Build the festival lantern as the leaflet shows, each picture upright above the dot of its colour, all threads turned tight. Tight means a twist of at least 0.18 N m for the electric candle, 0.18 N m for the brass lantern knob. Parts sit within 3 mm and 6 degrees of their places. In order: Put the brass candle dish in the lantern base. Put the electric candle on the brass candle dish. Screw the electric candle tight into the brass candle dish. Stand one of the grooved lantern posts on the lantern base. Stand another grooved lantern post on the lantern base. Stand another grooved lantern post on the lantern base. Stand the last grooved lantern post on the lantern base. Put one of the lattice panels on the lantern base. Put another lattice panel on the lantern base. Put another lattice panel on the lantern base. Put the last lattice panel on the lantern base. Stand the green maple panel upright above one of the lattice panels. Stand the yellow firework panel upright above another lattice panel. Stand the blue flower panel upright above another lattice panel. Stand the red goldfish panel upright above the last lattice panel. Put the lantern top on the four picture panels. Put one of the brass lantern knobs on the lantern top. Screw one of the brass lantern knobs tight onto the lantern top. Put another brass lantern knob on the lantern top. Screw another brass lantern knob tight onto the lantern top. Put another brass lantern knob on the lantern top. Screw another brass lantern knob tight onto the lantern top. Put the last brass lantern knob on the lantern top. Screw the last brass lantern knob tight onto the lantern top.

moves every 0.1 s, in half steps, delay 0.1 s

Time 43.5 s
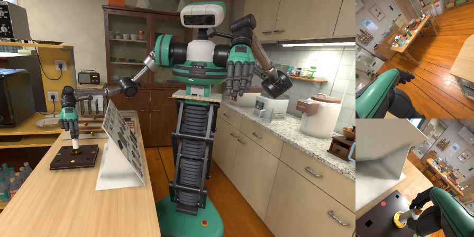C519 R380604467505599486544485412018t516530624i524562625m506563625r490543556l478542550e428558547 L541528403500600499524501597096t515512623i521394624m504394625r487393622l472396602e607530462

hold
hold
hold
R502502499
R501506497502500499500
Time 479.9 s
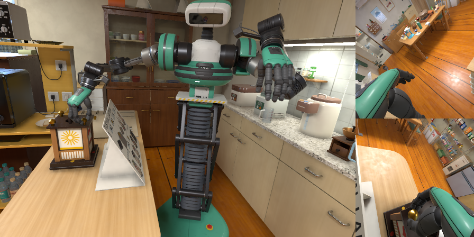C519 R402578451508599513436515425020t515529624i523562625m507564625r490541557l478541552e413528550 L564528394500600499511501599096t515512623i521394624m504394625r487393622l472396602e621530461

R497500502501566502500
hold
hold
hold
R500500500500490500500t501508498m500496499
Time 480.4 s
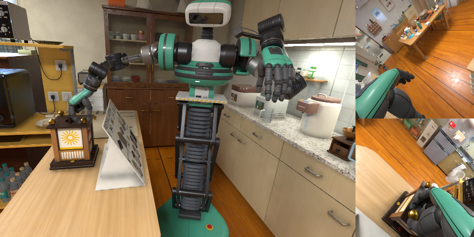C519 R402578451512599508408514463019t515529624i523562625m506564625r490543556l478542551e411522543 L564528394500600499511501599096t515512623i521394624m504394625r487393622l472396602e621530461

R500500500500478500500t500503500i500499500m500499500
R502500499500458500500t500499500i500501500m500501500
R503500498500440500500t500499500i500501500m500501500
R503500498500424500500t500498500i500502500m500502500
R502500499500412500500t499498500i500503500m500503500e511514531
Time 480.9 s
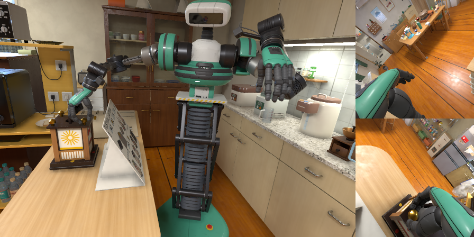C519 R402578451510599511422515440022t515527624i523563625m506565625r490543556l478542551e412526547 L564528394500600499511501599096t515512623i521394624m504394625r487393622l472396602e621530461

R503500501499406498500t499495500i500506500m500506500r500499501l500499501
R504498499499406498500i500506500r500499502l501497503
R504498499500406500500t500497500i500505501r500498506l500499503
R503498501500404500500m500502500r500499504l501499505
R504500502499404498500r501497504l501499504
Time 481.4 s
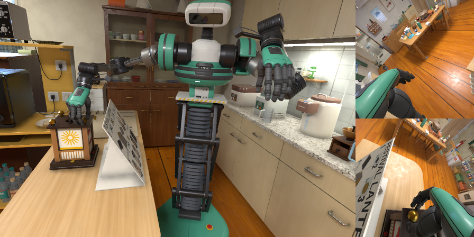C519 R403578451497599516497516401034t514522625i523571625m506571625r490541560l478540554e413527551 L564527394500600499511501599096t515512623i521394624m504394625r487393622l472396602e621530461

R504500502499408498500i501501500r500499505l501500502
R504498502500418500500l500500502e484468465
R501498502500432500500r500501503l500500502
R501498502500454500500l501499503
R501500502499474498500t501504500i500497500m501498500
